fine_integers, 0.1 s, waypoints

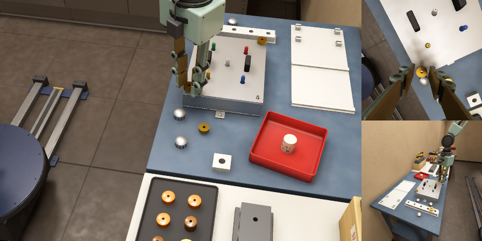R 816 -46 76, 0 0 -100, 83 -56 0, 38. Camera 916 -806 782, -10 66 -74, 99 17 1
81570,-4644,7567,-27711,-14723,-3,3790

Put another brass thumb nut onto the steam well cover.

81570,-4653,8569,-27774,-14790,41,3790
